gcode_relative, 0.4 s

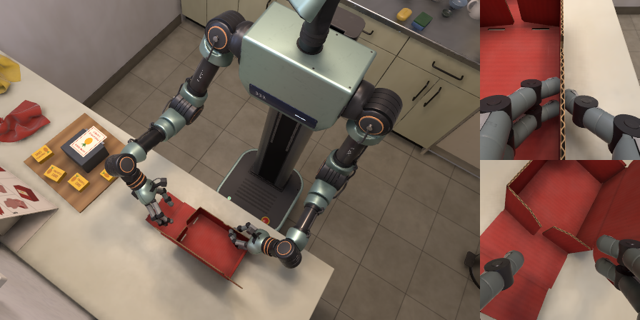R 518 -161 134, 3 67 -74, 76 47 46, 66, tips 0 -42 145, 12 41 146, -12 41 147. L 432 57 47, 0 -79 -61, -100 3 -5, 0, tips 0 8 144, 12 -6 146, -12 -5 146. Base. Camera 715 147 1244, -40 -17 -90, -53 84 8

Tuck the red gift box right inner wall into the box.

T1 G91 G1 X-5.9 Y-36.8 Z-24.5 A-3.3 B-12.9 C15.4 S65.8
